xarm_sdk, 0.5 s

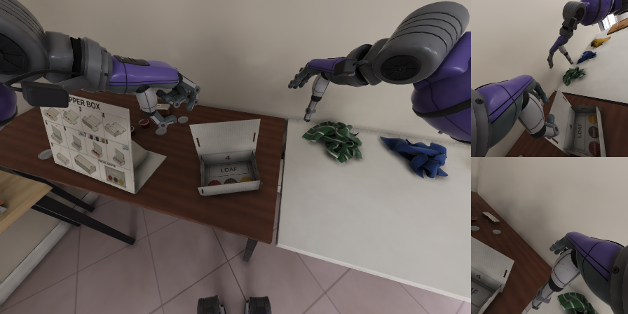R 528 -215 1103, 24 16 -96, 96 8 26, 96, tips 15 -12 123, 21 106 124, 4 106 125, -13 107 121. L 445 78 1128, 16 -22 -96, -55 79 -27, 15, tips 17 -26 106, 17 -68 108, 6 -44 74, -10 -40 66. Base. Head -5 50. Camera 156 -8 1327, 64 -6 -77, -9 -100 0
right.set_servo_cartesian([528.4, -215.4, 1102.8, 164.9, -7.8, 96.9])
right.set_gripper_position(850)
right.move_thumb(15.5, -12.1, 123.1)
right.move_index(21.0, 105.7, 124.2)
right.move_middle(4.1, 106.4, 125.2)
right.move_ring(-12.6, 106.9, 121.4)
left.set_servo_cartesian([444.6, 78.1, 1127.9, -164.1, 0.2, -145.1])
left.set_gripper_position(129)
left.move_thumb(17.4, -26.3, 106.4)
left.move_index(17.2, -68.0, 107.7)
left.move_middle(6.3, -43.7, 74.0)
left.move_ring(-9.8, -40.3, 66.0)
base.move(0.0, 0.0, 0.0)
head.move(-5.0, 50.0)

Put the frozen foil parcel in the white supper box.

right.set_servo_cartesian([529.1, -214.0, 1103.0, 164.8, -7.8, 96.9])
right.move_thumb(15.4, -12.1, 123.3)
right.move_index(20.8, 106.0, 123.7)
right.move_middle(4.0, 107.1, 125.5)
right.move_ring(-12.7, 107.0, 121.4)
left.set_servo_cartesian([444.7, 78.6, 1128.0, -164.1, 0.1, -145.1])
left.set_gripper_position(132)
left.move_thumb(17.4, -26.2, 106.4)
left.move_index(16.9, -68.3, 107.5)
left.move_middle(6.3, -43.6, 73.7)
left.move_ring(-9.8, -40.6, 65.5)
base.move(16.1, 26.3, 0.6)
